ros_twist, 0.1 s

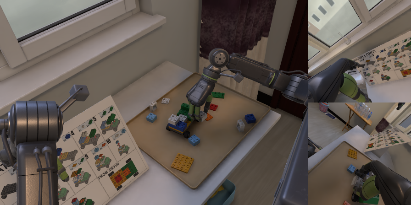R 418 -289 85, -2 0 -100, 28 96 0, 25, tips 15 25 124, 23 65 126, 6 66 125, -10 43 56, -22 42 51. L 533 248 366, 0 0 -100, -100 0 0, 96, tips 15 12 123, 21 -106 124, 4 -106 125, -13 -107 122, -28 -104 102. Base. Camera 116 385 835, 45 -59 -67, -84 -53 -9

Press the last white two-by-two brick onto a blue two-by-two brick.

right_twist: {linear: {x: 0.111, y: 0.153, z: 0.022}, angular: {x: 0.03, y: 0.02, z: 0.57}}
right_gripper: {position: 0.011}
right_thumb: {thumb_x: 0.000, thumb_y: 0.000, thumb_z: 0.000}
right_index: {index_x: 0.000, index_y: 0.000, index_z: 0.000}
right_middle: {middle_x: 0.000, middle_y: 0.000, middle_z: 0.000}
right_ring: {ring_x: 0.000, ring_y: 0.000, ring_z: 0.000}
right_little: {little_x: 0.000, little_y: 0.000, little_z: 0.000}
left_twist: {linear: {x: -0.002, y: 0.003, z: 0.001}, angular: {x: 0.00, y: 0.00, z: 0.00}}
left_gripper: {position: 0.096}
left_thumb: {thumb_x: 0.000, thumb_y: 0.000, thumb_z: 0.000}
left_index: {index_x: 0.000, index_y: 0.000, index_z: 0.000}
left_middle: {middle_x: 0.000, middle_y: 0.000, middle_z: 0.000}
left_ring: {ring_x: 0.000, ring_y: 0.000, ring_z: 0.000}
left_little: {little_x: 0.000, little_y: 0.000, little_z: 0.000}
cmd_vel: {linear: {x: 0.000, y: 0.000}, angular: {z: 0.00}}
